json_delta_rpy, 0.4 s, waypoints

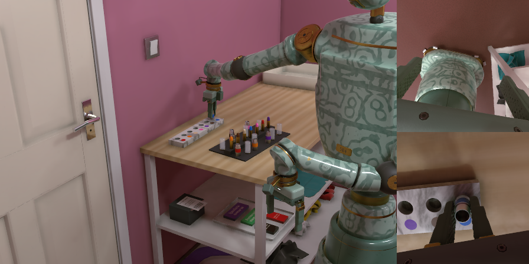R 90 -808 47, 5 -7 -100, -87 -49 -1, 21. L 385 -5 17, 0 0 -100, 0 -100 0, 110. Base. Camera 1239 897 801, -49 -78 -38, -84 55 -4

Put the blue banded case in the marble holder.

{"right": {"position": {"x": 0.0, "y": -0.2, "z": -7.5}, "grip": 0.00}, "left": {"position": {"x": -0.1, "y": 0.1, "z": 0.0}}, "base": {"forward": 0.1, "left": -0.1, "turn_left": 0.0}}
